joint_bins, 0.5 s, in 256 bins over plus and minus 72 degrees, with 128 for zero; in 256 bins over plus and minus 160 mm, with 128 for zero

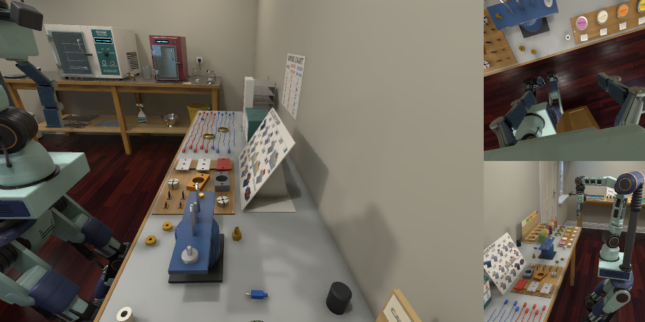R joints -21 -11 -52 102 -14 82 -28, 297 -249 368, 0 -11 -99, -1 -99 11, 138. Torso joints 336. Base. Camera 631 -600 514, 6 88 -47, 100 -5 3

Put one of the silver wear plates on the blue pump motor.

116 157 148 119 137 112 158 255 128 128 128 128
